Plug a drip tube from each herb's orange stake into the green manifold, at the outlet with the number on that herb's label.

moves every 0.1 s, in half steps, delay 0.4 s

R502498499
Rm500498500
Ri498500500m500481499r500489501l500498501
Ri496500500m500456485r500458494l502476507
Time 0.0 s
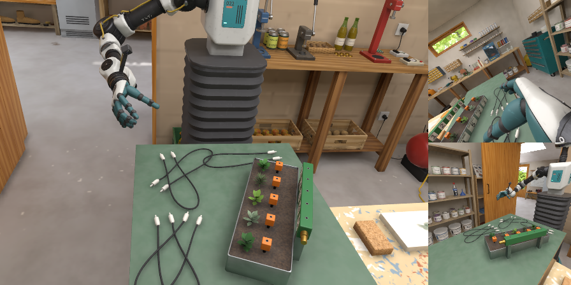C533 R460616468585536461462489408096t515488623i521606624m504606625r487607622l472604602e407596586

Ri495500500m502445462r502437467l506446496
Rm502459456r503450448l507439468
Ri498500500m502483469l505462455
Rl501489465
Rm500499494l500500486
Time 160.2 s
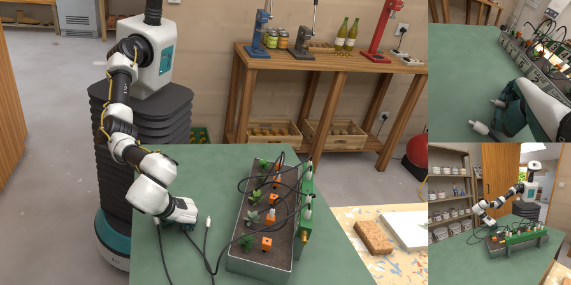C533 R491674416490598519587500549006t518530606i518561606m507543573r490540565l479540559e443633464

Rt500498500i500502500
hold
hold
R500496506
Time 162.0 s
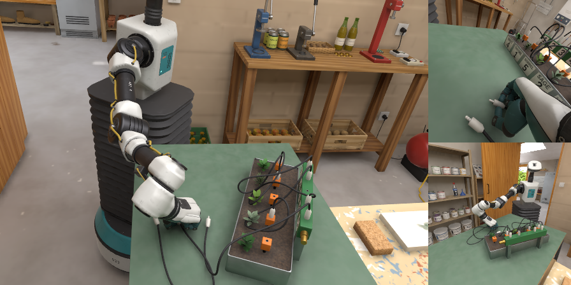C533 R491674416488598518583500556002t518533606i518558608m507543573r490540566l479539559e449631464

Rm500500497r499500497l500500498
Rt503520487m500500497r499500497l500500498
hold
Rm500500497r500501498l500501498
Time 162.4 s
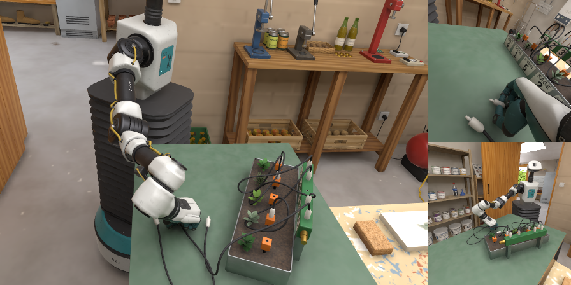C533 R491674416488598518583500556000t518536605i519557607m507543569r491540561l479540556e449631464

R503490503497498495500
R512482501495498490500
R525468499491500481500m500501499r500501499l500501499
R538454498487500471500
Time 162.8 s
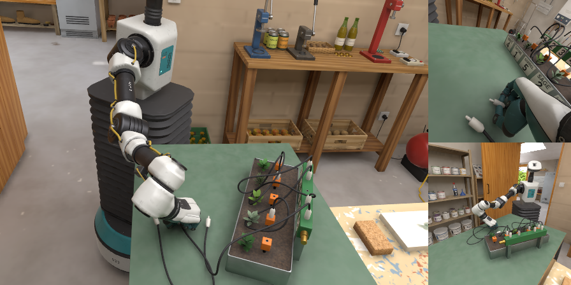C533 R491674416488598518583500556000t518536605i519557607m507543566r490540558l479540553e449631464

R548438501485496465500
R557426506484492462500m500501499r500501499l500500499
R562416510482490461500
R563416514480488461500
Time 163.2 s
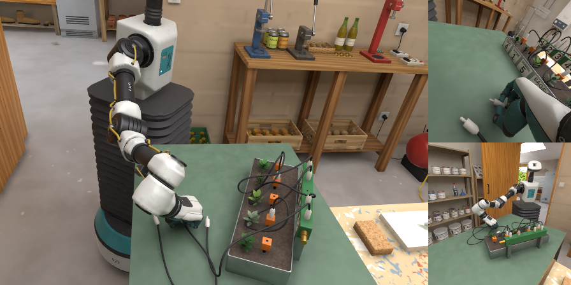C533 R495671415497599513582495557000t518536605i519557607m507544563r490541557l478541552e446631464

R562414516478486462500
R560414515477484464500
R560414515475482466500
R559416513472482467500
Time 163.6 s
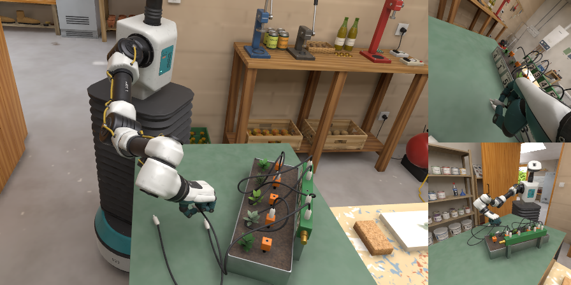C533 R508656415522598502576482563000t518536605i519557607m507545562r490542556l478542551e443631463

R561414511470484466500
R562418510470484468500
R566424509470486466500
R575432507473486463500
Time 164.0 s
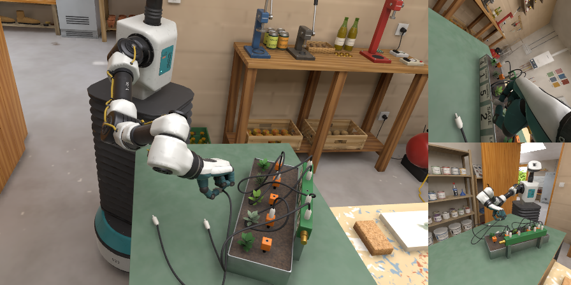C533 R520642416542590492565477573000t518536605i519557607m507545562r490542556l478541551e445629463

R583448507474488461500
R591466508476492460500
R600480508474496459500
R600488508472500461500
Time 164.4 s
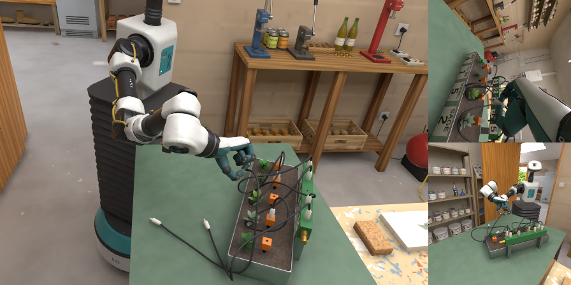C533 R535624417565573479549480585000t518536605i519557607m507545562r490542556l478541551e455625464

R601498510467502463500
R598510514462506464500
R585528514465506469500
R559548511473506480500
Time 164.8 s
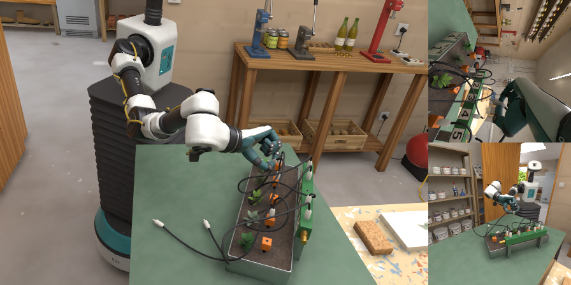C533 R555617418583548473539484590000t518536605i519557607m507545562r490542556l478541551e465624468

R531554509482504489500
R510548507492504493500
R501530504t502521487i504479486r499501500
hold
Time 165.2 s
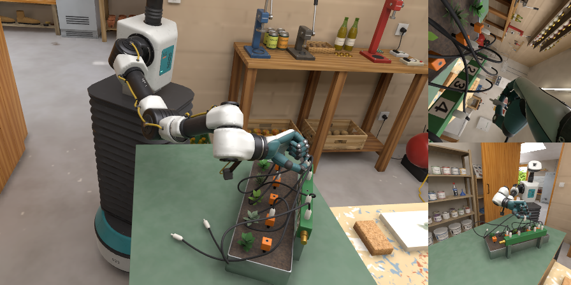C533 R574620419590521462540496592000t518536605i519557607m507545562r490542556l478541551e473628474

hold
hold
R500500506
hold
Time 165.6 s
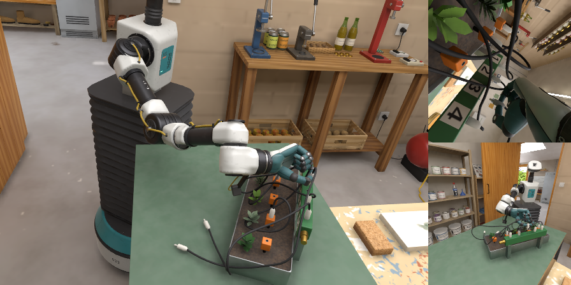C533 R577627419590515459542500591000t518536605i519557607m507545562r490543556l478541551e473632475

hold
hold
hold
hold
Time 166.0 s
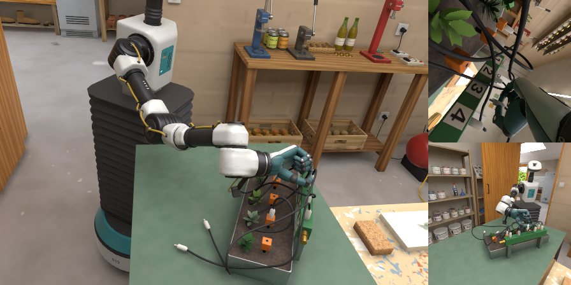C533 R577628419590515459542499591000t518536606i519556608m507545562r489543556l478542551e473632475

hold
hold
hold
hold
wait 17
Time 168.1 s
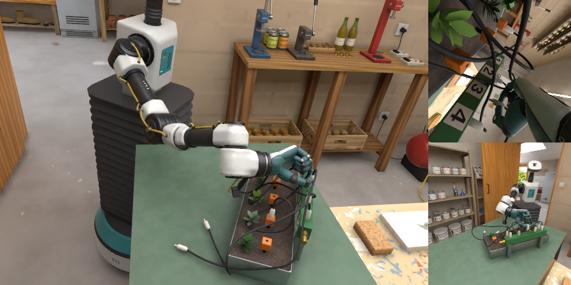C533 R577628419590515459542499591000t518536606i519556608m507545562r489543556l478542551e473632475

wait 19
R501508504505500506500
R501518504510500509500
R500518506
R500516506
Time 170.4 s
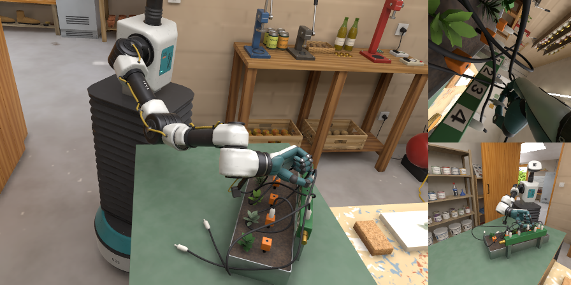C533 R577628419590516459541499591000t518536606i519556608m507545562r489543556l478542551e473632475

R500516506502500501500
R501514504504500499500
R501514504505500497500
R501516504505500497500
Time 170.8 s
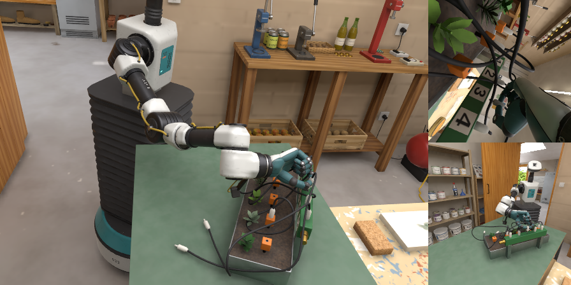C533 R577631419589521460541496591000t518536606i519556608m507545562r489543556l478542551e474631475

hold
hold
Rt504522486i505478485
hold
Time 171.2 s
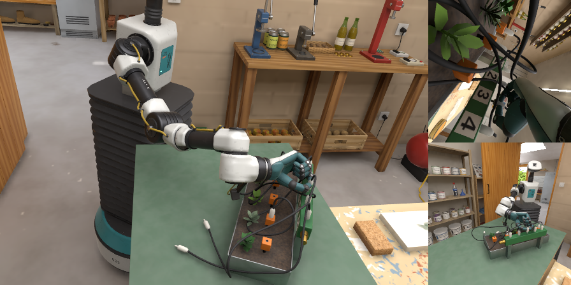C533 R577633419590521461541493591000t517536606i519556608m507545562r489543556l478542551e474631475

hold
R499508504500500500500
R499512504505500497500
R498518501509502496500
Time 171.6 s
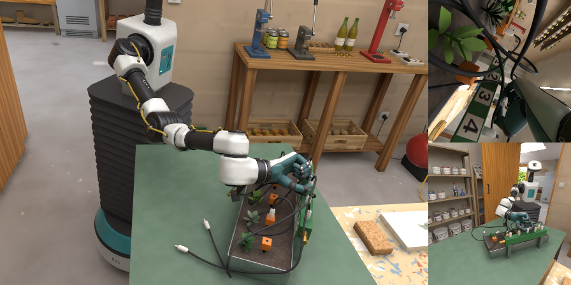C533 R577634419590521462541491591000t516536606i518556608m507545562r489543556l478542551e474631475

R499522502508500500500
R503526505503500505500
R502530507499500502500
R498532508500502494500
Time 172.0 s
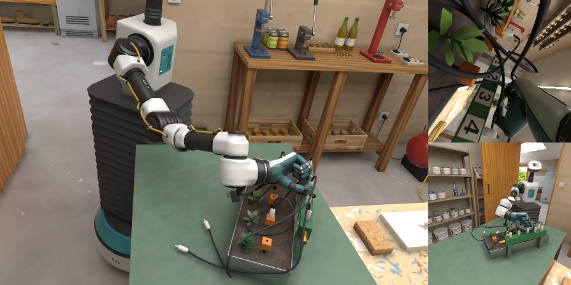C533 R577634419590520462541487590000t515536606i518556608m507545562r489543556l478542551e473631475

R497532503505502491500
R496528499508500494500
R498526499506500502500
R500526500500500506500
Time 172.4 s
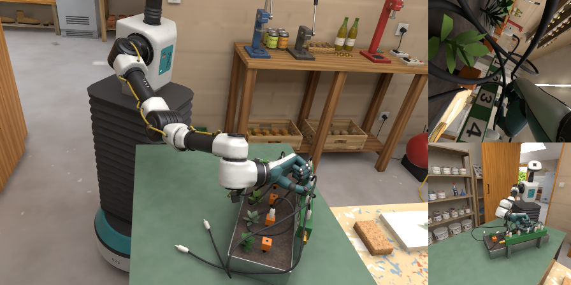C533 R577635420591519462541485590000t513536605i518556608m507545562r489543556l478542551e473632475

R501526502498500508500
hold
hold
hold
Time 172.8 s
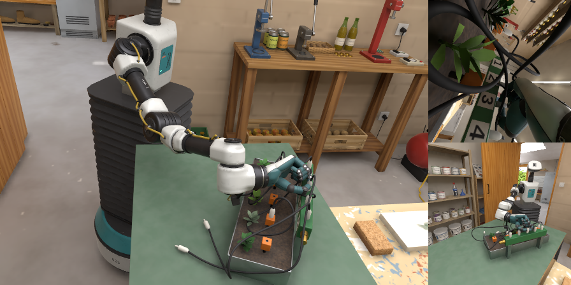C533 R577636420591518463540481590000t511537605i518556608m507545562r489543556l478542551e473632475

hold
hold
hold
hold
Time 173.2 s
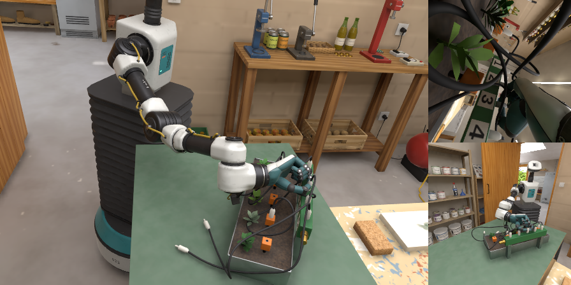C533 R577636420591519463540482590000t511537605i518556608m507545562r489543556l478542551e473631475

R501528498507500504500
R501530496512500503500
R502530501505500504500
R501524504493500502500
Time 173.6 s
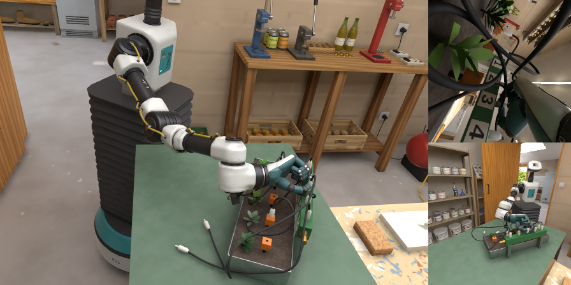C533 R577636420591519463540482590000t511537605i518556608m507545562r489543556l478542551e473631475

R501524504494502500500
R499524502500502500500
hold
R499524502502500501500
